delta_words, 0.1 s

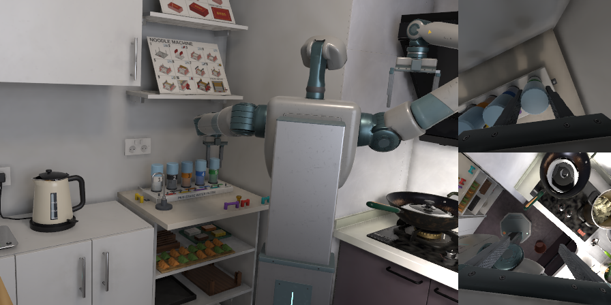R 648 82 1476, 0 100 0, 94 0 -35, 128. L -50 522 2231, 0 100 0, 93 0 37, 59. Base. Camera 651, 1 19 98, 100 -6 0

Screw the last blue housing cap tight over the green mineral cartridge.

R right 0 L near 1 cw 35 close 4 B500500500
